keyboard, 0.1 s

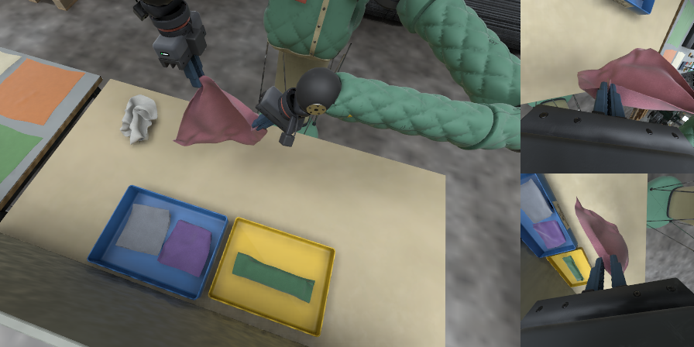R -130 423 419, 14 99 -5, 32 0 95, 13. L 14 532 371, -55 82 18, -76 -58 29, 3. Base. Camera 847, 3 92 40, 100 -4 0

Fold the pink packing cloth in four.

R> r8 s3 x6 L> a4 r1 s1 i1 j2 x3
